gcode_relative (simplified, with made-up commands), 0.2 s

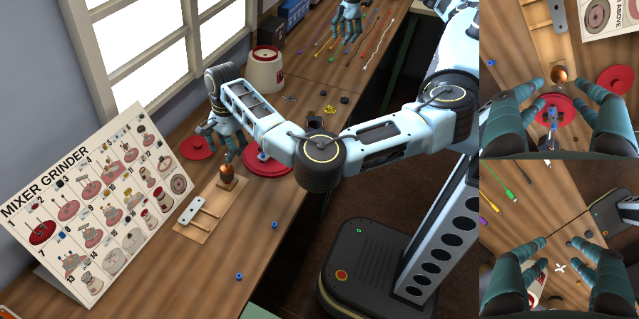R 430 -355 201, 0 0 -100, -83 56 0, 36, tips 19 -26 131, 19 26 131, -19 26 131, -19 -26 131. L 532 324 145, 0 0 -100, 97 -25 0, 44, tips 18 30 131, 19 -30 131, -19 -30 131, -19 30 131. Base. Camera 148 926 815, 35 -62 -70, -87 -49 0

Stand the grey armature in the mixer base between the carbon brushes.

T1 G91 G1 X0.0 Y0.0 Z0.0 A0.0 B0.0 C0.0 S35.8
T2 G91 G1 X0.0 Y-0.1 Z-24.0 A0.0 B0.0 C0.0 S44.2
